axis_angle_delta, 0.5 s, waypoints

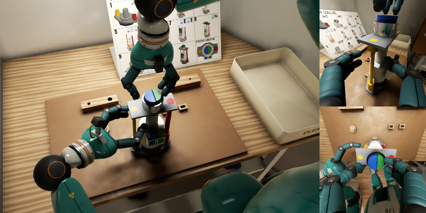R 438 -104 277, 0 2 -100, -42 -91 -2, 50, tips 0 -34 145, 12 33 146, -12 33 147. L 457 -64 177, 4 -98 -21, -100 -4 0, 49, tips 0 34 146, 12 -33 147, -12 -32 147. Base. Camera 145 207 770, 39 -47 -79, -72 -69 6

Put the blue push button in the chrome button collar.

right position: -2.2 0.4 4.1; rotation: -0.16 -0.99 -0.01 6.0; thumb: 0.0 0.0 0.0; index: 0.0 0.0 0.0; middle: 0.0 0.0 0.0
left position: -0.2 3.5 0.8; gripper: 4.9; thumb: 0.0 0.0 0.0; index: 0.0 0.0 0.0; middle: 0.0 0.0 0.0
